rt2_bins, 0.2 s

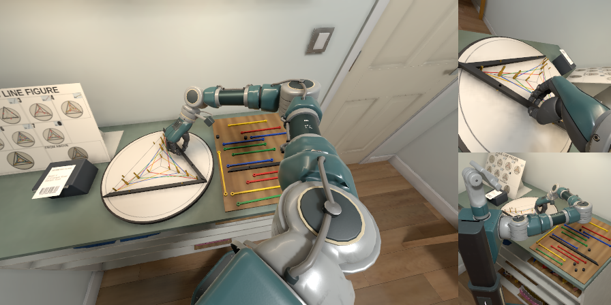R 527 -200 45, 4 7 -100, 11 99 8, 7, tips 14 37 124, 23 58 125, 6 59 125, -9 41 58, -20 38 54. Base. Head -45 51. Camera 108 -59 527, 44 -44 -78, -71 -71 0

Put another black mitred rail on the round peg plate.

0 128 128 124 128 128 128 255 128 128 128 128 128 128 128 128 128 128 128 128 128 128 128 128 128 128 128 128
